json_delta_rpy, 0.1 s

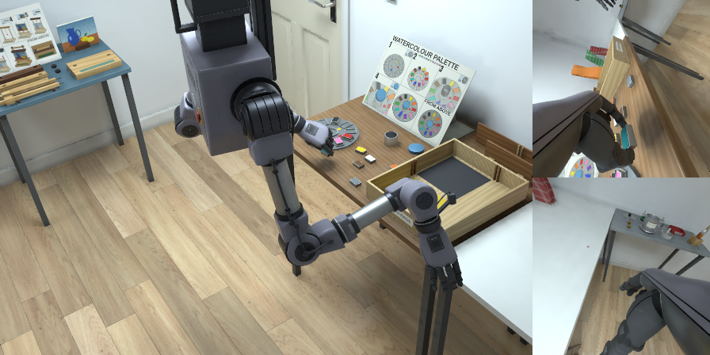R 439 -401 129, 25 23 -94, -1 -97 -24, 96, tips 15 -12 123, 26 105 124, 5 106 125, -16 106 122, -40 102 103. L 373 305 50, 52 22 -83, -53 84 -12, 20, tips 15 -21 124, 22 -67 126, 5 -44 69, -12 -41 61, -27 -39 55. Base. Camera -222 -1359 1307, 17 77 -61, 96 -28 -8

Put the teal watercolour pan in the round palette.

{"left": {"position": {"x": -0.1, "y": 15.6, "z": 3.0}, "rotation": {"roll": 0.1, "pitch": 0.0, "yaw": 4.1}, "grip": 0.05}}
